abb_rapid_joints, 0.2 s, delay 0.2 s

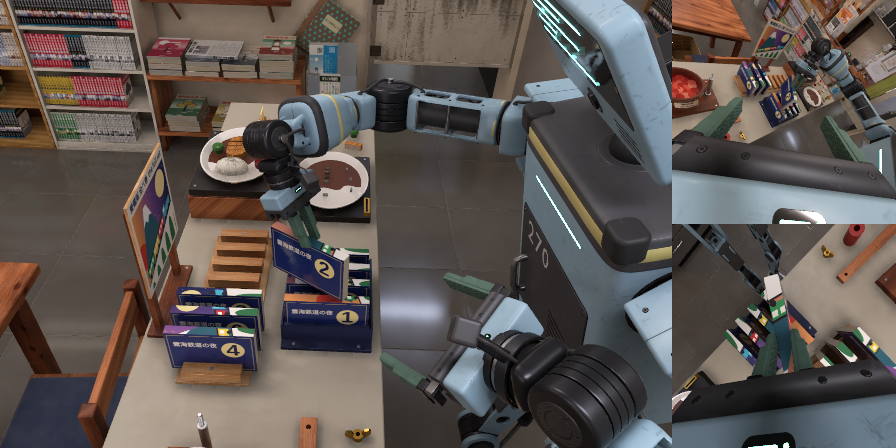R joints 93 37 -77 80 -73 101 -95, 476 -194 254, -33 26 -91, 63 78 -1, 19. L joints 57 78 -14 133 -65 55 20, 360 215 478, 45 -79 -42, -68 -60 41, 110. Torso joints 505. Base. Camera 506 628 977, -7 -76 -64, -100 8 2
T_ROB_R: MoveAbsJ [93.4,37.0,-77.2,80.0,-72.6,100.9,-95.4], vmax, fine, tool0;
T_ROB_R: g_MoveTo 19.3;
T_ROB_L: MoveAbsJ [57.4,77.8,-14.1,133.3,-65.4,54.9,20.3], vmax, fine, tool0;
T_ROB_L: g_MoveTo 110.0;
Set_torso [505.1];
Set_base [0.0,0.0,0.0];

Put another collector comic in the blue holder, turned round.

T_ROB_R: MoveAbsJ [98.0,34.5,-86.7,84.2,-70.9,104.3,-117.5], vmax, fine, tool0;
T_ROB_R: g_MoveTo 0.5;
T_ROB_L: MoveAbsJ [57.4,77.7,-14.2,133.3,-65.5,54.9,20.3], vmax, fine, tool0;
